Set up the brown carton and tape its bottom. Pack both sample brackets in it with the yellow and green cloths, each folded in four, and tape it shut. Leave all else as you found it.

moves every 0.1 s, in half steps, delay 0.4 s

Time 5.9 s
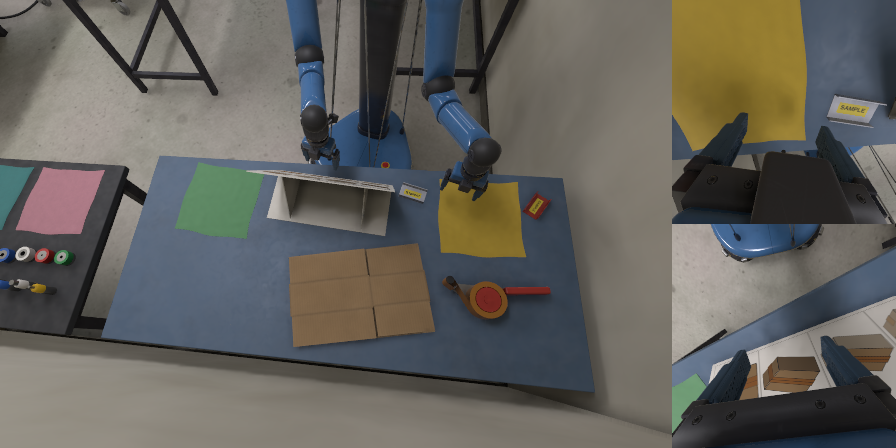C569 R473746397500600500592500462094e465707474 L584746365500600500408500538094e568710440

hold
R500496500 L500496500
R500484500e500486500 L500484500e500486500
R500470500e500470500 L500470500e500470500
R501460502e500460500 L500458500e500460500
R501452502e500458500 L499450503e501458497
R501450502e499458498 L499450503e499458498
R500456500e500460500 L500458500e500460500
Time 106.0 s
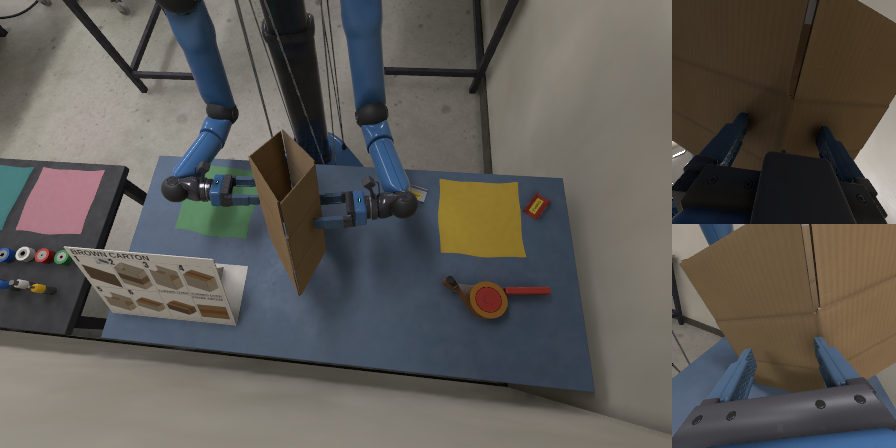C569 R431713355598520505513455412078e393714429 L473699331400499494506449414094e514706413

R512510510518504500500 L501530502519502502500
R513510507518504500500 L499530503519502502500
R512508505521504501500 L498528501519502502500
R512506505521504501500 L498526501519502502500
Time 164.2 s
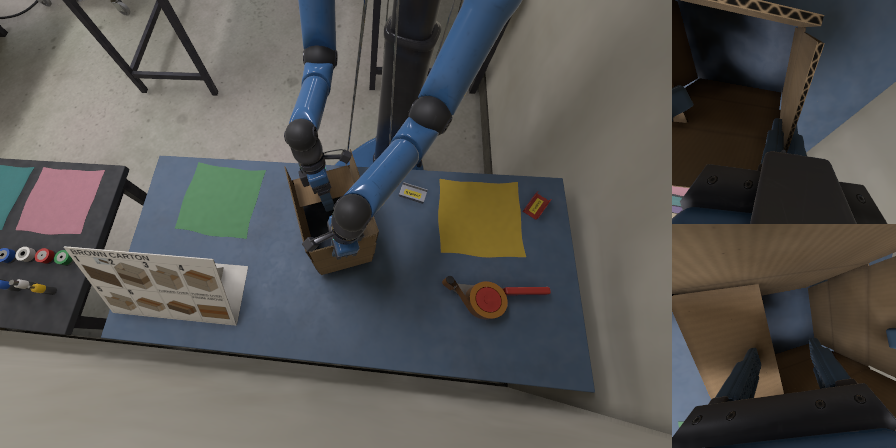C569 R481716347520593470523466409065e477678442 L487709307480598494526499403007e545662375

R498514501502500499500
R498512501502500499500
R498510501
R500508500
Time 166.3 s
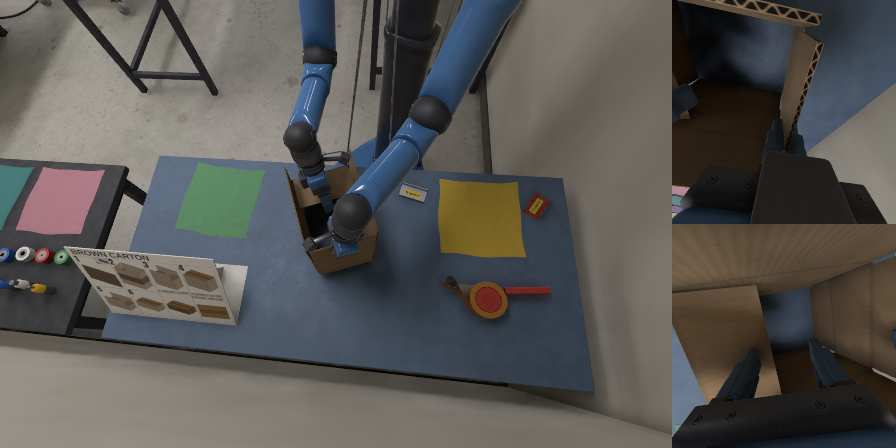C569 R480718347521593471524466409065e477678442 L487709307480598494526499403007e545662375

R502490504499500503500
R502490504497502504500
R500490504497502504504
R498492505
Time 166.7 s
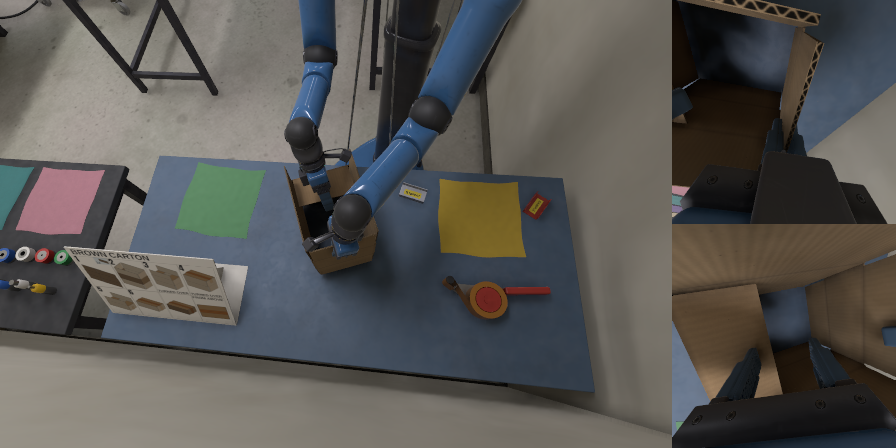C569 R480715347519593468523464410065e478679443 L487709307480598494526499403007e545662375

R499492507499502503500
R499492507
R499492507499500503500
R499492507500500504503
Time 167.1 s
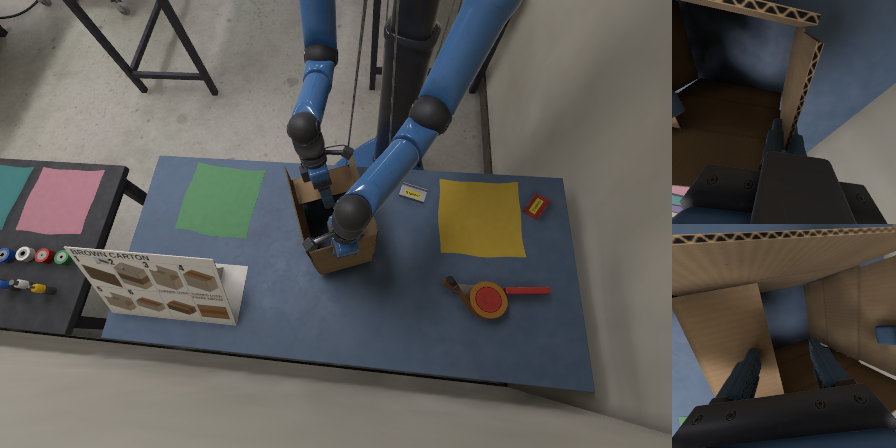C569 R480713348516593467523464410065e478679445 L487709307480598494526499403007e545662375

R499492507
R499494507501502502500
R498496510499502503500
R499496512
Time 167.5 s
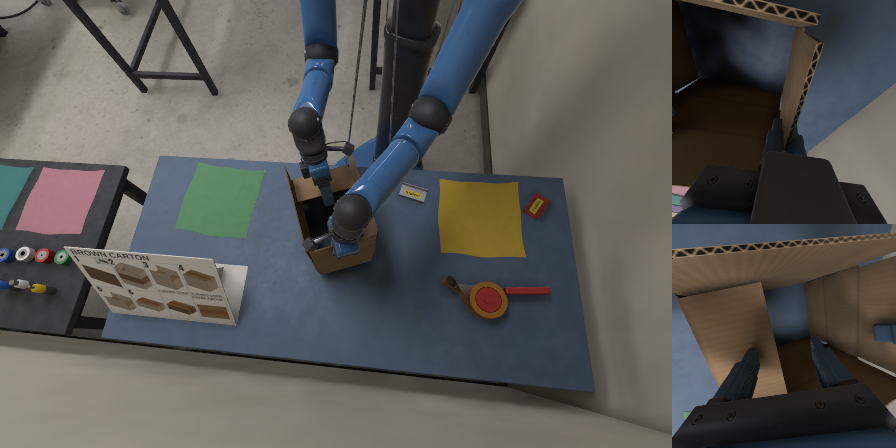C569 R480711349514593466523463410069e478679446 L487709307480598494526499403007e545662375

R498496510501502502500
R496494509502502504503
R496496511
R498498510
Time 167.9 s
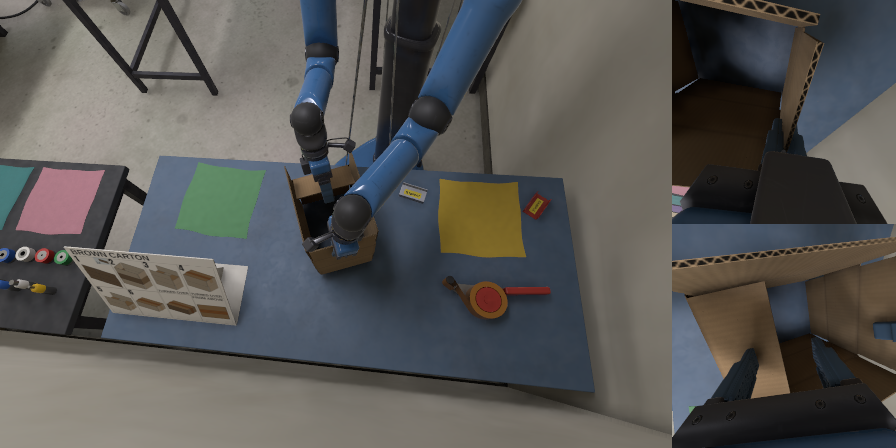C569 R480710352511593466524464410072e479679447 L487709307480598494526499403007e545662375

R498498510
R497498513501500502500
R497500513
R496500511
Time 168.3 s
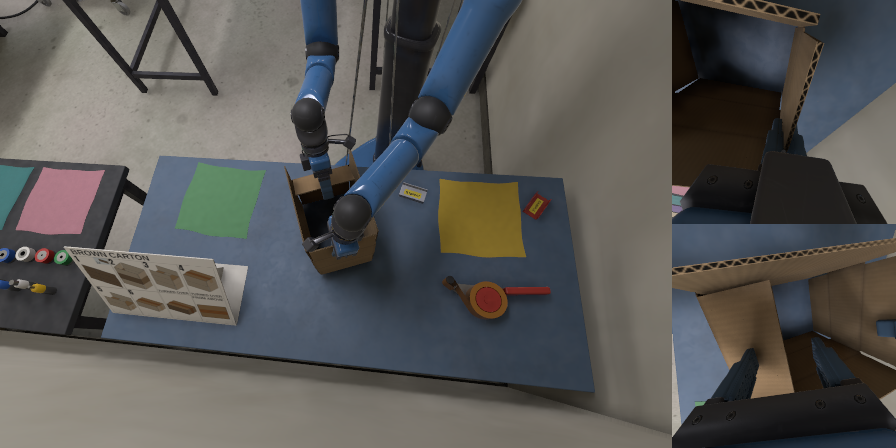C569 R479709354510594466523465409072e479680449 L487709307480598494526499403007e545662375

R496500511
R496500511
R496500511
R498502510
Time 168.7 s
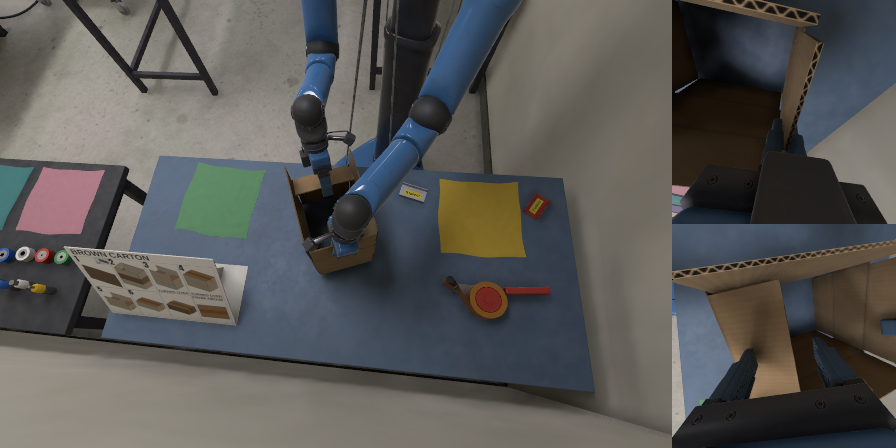C569 R479709356509594467524466409075e479680451 L487709307480598494526499403007e545662375

R498502510
R496500511500500500504
R496500511
R498502510
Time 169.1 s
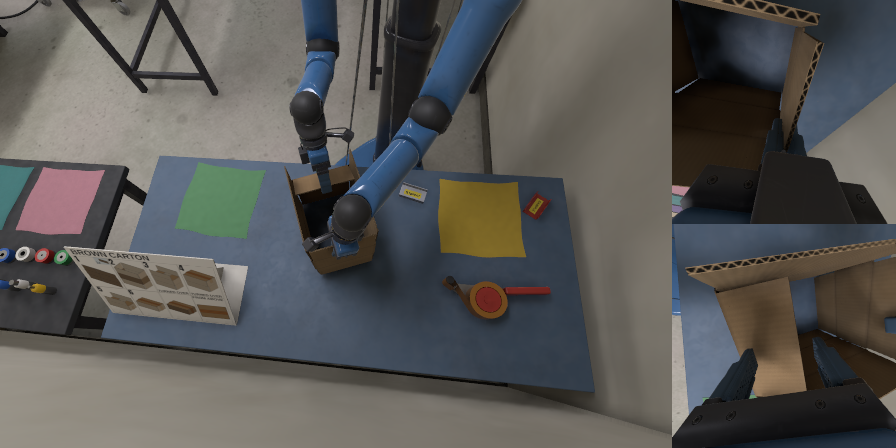C569 R478709359509594467524466409075e479680453 L487709307480598494526499403007e545662375

R498502510
R496502511
R496502511
R496502511
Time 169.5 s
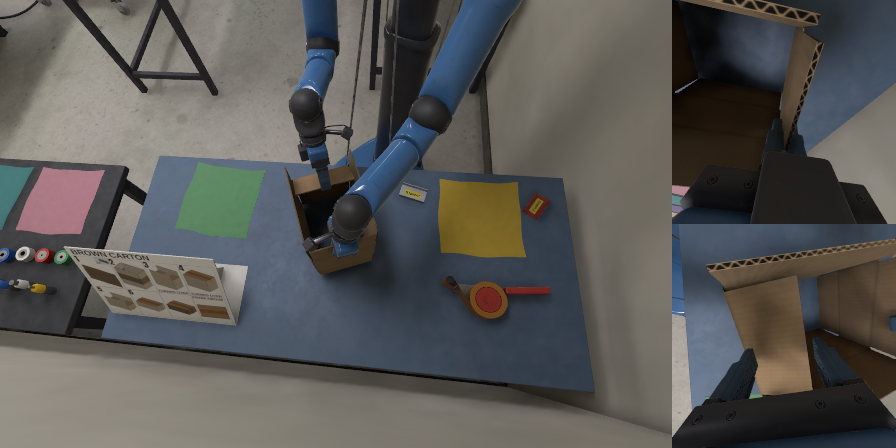C569 R478709361509594467524466409075e479681455 L487709307480598494526499403007e545662375

R498504510
R498506510
R497506508
R498508505
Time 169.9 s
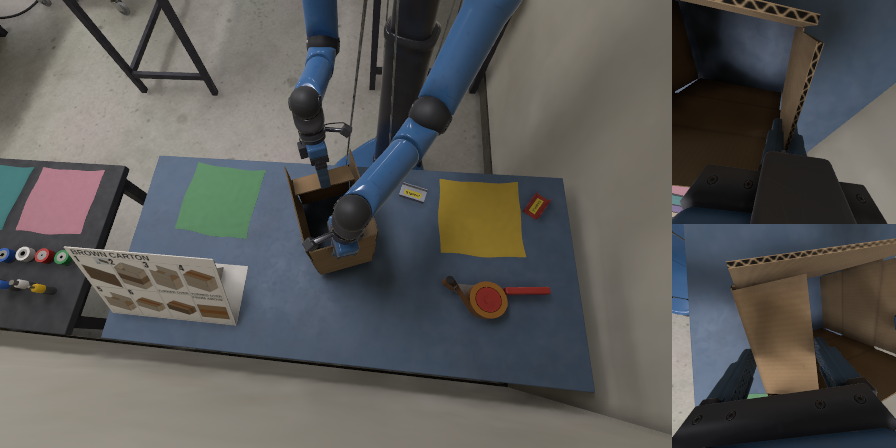C569 R477710363509594467524466409079e479681458 L487709307480598494526499403007e545662375

R500510504
R499510503
R499512503
R501512502
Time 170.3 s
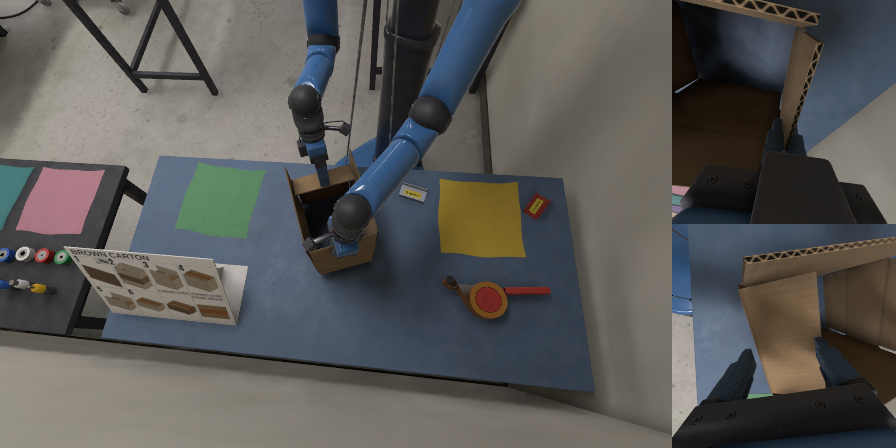C569 R477711365509594467524466409079e479681460 L487709307480598494526499403007e545662375

R500510500
R499510498
R501512497
R502512499
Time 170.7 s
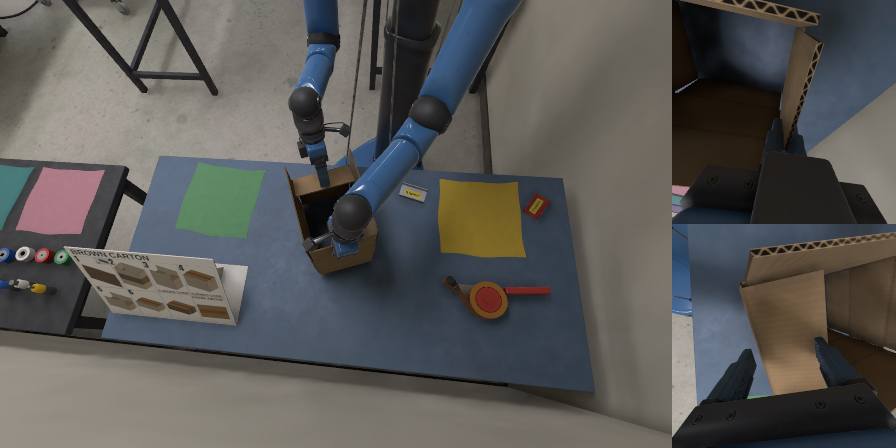C569 R476714366509594467523466409079e480681462 L487709307480598494526499403007e545662375

R500510500
R500510500
R501512497
R501512497
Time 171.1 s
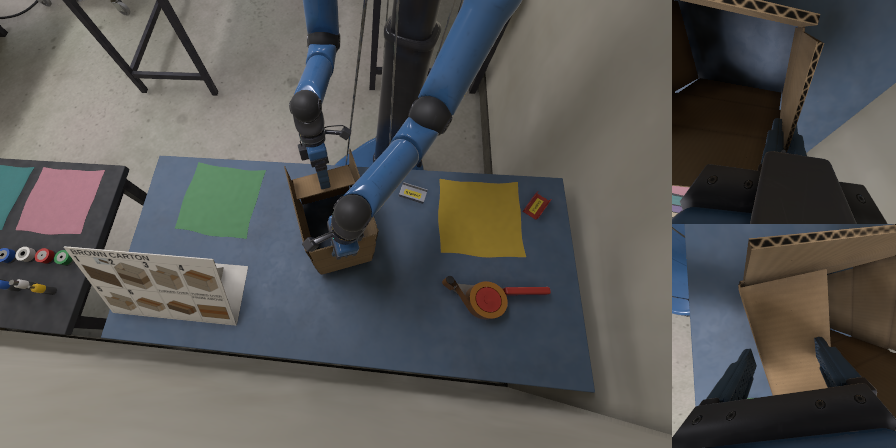C569 R477716365509594467524466409079e480681462 L487709307480598494526499403007e545662375

R501510497
R501510497
R501510497
R501508497
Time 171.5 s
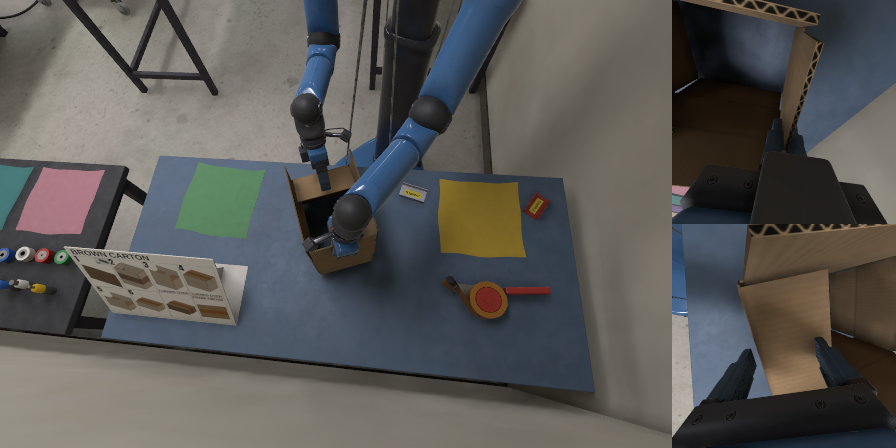C569 R477719365509594467524466409079e480681462 L487709307480598494526499403007e545662375

hold
hold
hold
hold
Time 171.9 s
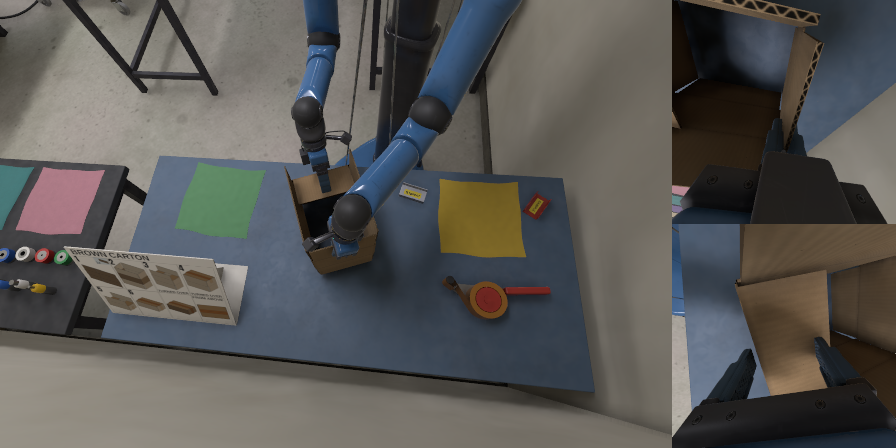C569 R477720365509594467524465409078e480681462 L487709307480598494526499403007e545662375

hold
R499502498
hold
hold
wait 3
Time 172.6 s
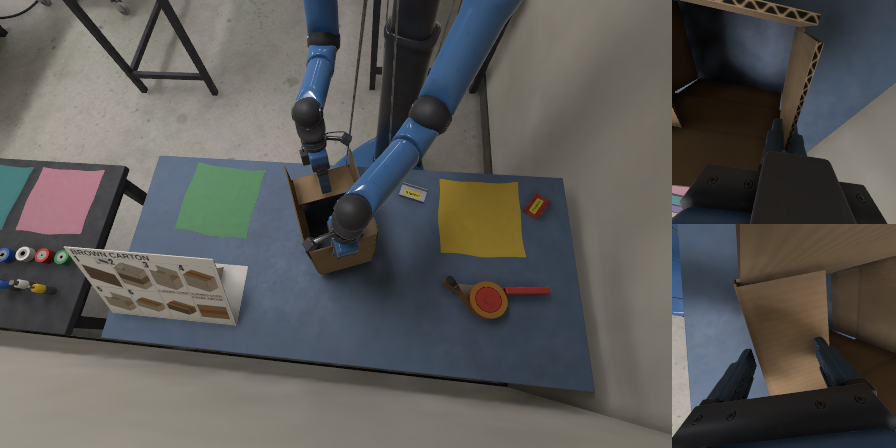C569 R477721364509594467524466409078e480681462 L487709307480598494526499403007e545662375

L500500500500500500513
hold
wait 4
L501496502500500500516
L503494505503500501500
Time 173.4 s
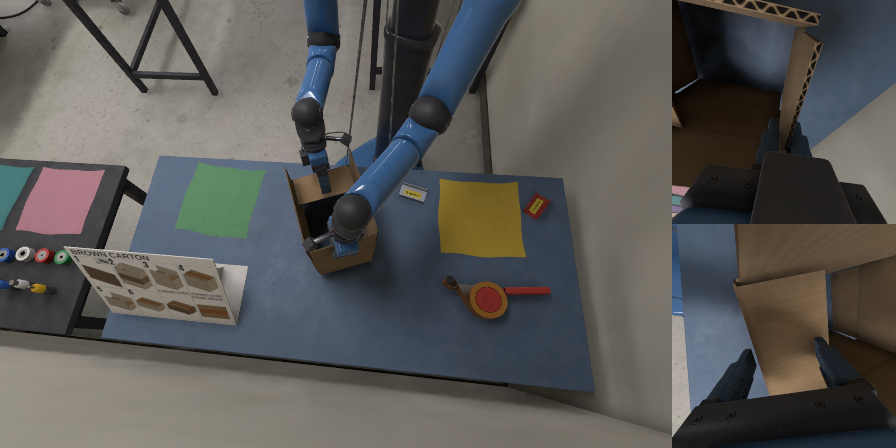C569 R477721364509594467524466409079e480681462 L487709307480598494526499403020e545662375

L504492507504500500512
L503490505504502500500
L501490506505502502500
L504492507505500502507
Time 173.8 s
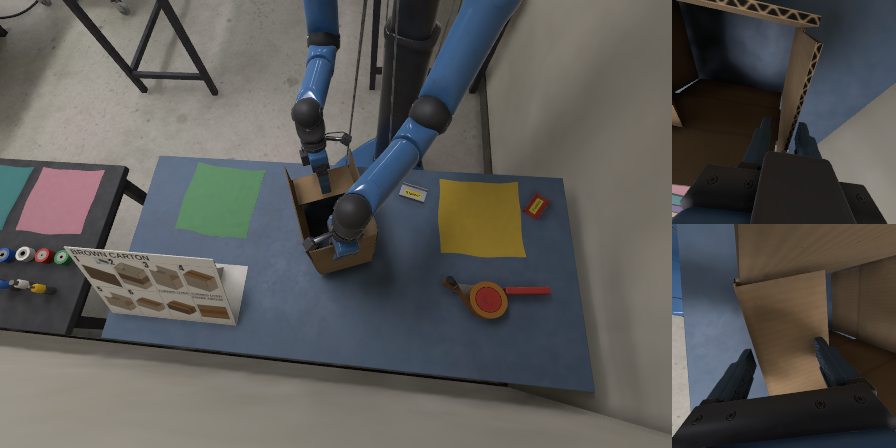C569 R477721364509594467524466409079e480681462 L487709308480598494526500403036e545662375

L504490507504500500500
L504490507506500499500
L504490507507500501500
L504492507
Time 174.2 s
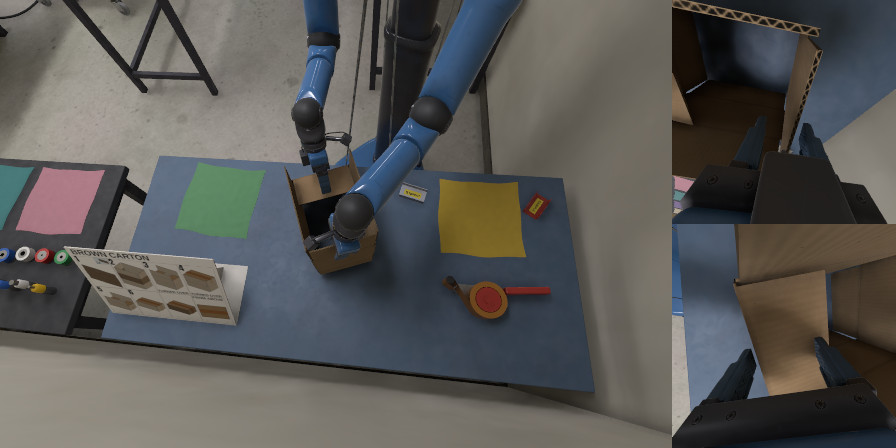C569 R477721364509594467524466409079e480681462 L487707309479598498525504403052e545662374

L504492507504500500508
L502490508504500500500
L501490506505500502500
L504492507507500501500
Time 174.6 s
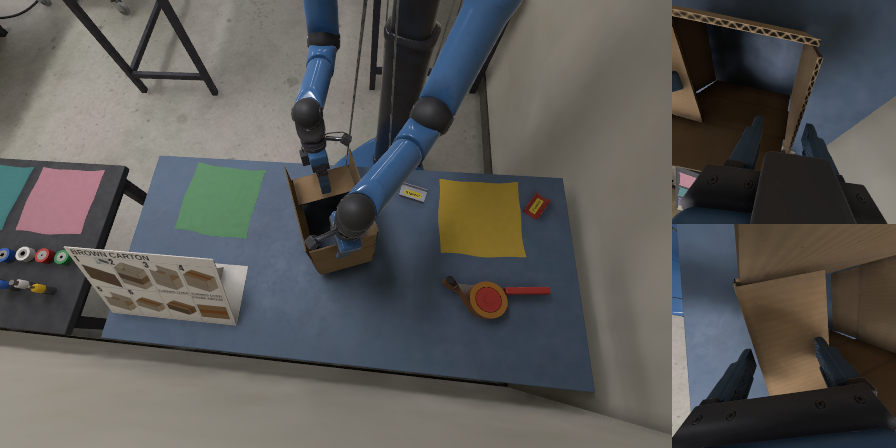C569 R477721364509594467524465409079e480681462 L488705311479598502525507403053e546661374

L504490507506500499500
L502490508504502500504
L502490508507502501500
L502492508508500503500
